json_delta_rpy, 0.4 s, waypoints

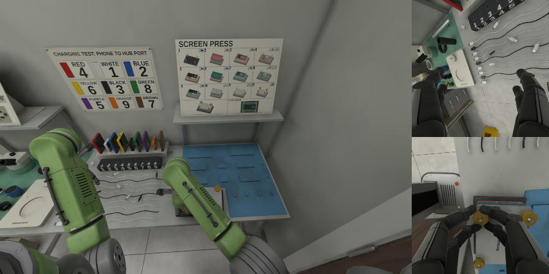R 385 104 69, -1 0 -100, 100 5 -1, 5, tips 18 -14 147, 18 6 144, -18 14 147, -18 -6 144. L 417 505 223, 19 47 -86, -26 -82 -50, 126, tips 18 74 147, 18 -74 146, -18 -74 146, -18 74 147. Base. Camera 116 5 717, 74 3 -68, 4 -100 0

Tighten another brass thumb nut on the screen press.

{"right": {"position": {"x": 0.2, "y": -0.2, "z": 0.5}, "rotation": {"roll": 0.0, "pitch": -0.4, "yaw": -3.0}, "grip": 0.03, "thumb": {"thumb_x": 0.0, "thumb_y": 0.1, "thumb_z": 0.0}, "index": {"index_x": 0.0, "index_y": -1.2, "index_z": -0.6}, "middle": {"middle_x": 0.0, "middle_y": -0.1, "middle_z": 0.0}, "ring": {"ring_x": 0.0, "ring_y": 1.3, "ring_z": -0.7}}, "left": {"position": {"x": -0.2, "y": 0.0, "z": 0.2}, "rotation": {"roll": 0.0, "pitch": -0.1, "yaw": 0.0}, "thumb": {"thumb_x": 0.0, "thumb_y": -0.1, "thumb_z": 0.0}, "index": {"index_x": 0.0, "index_y": 0.2, "index_z": 0.1}, "middle": {"middle_x": 0.0, "middle_y": 0.2, "middle_z": 0.0}, "ring": {"ring_x": 0.0, "ring_y": 0.1, "ring_z": -0.1}}, "base": {"forward": -0.1, "left": 0.0, "turn_left": 0.0}}
